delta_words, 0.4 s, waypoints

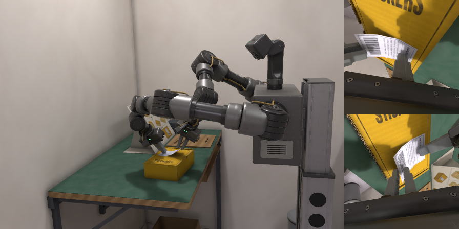R 23 436 1432, -32 85 40, -81 -47 34, 12. L -59 463 1460, 53 79 32, -82 38 42, 0. Base. Camera 553, -1 20 98, 100 4 0

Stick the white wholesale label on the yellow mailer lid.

R right 45 up 27 away 47 tipnear 1 tipright 3 open 48 L up 9 tipnear 2 tipleft 4 open 1
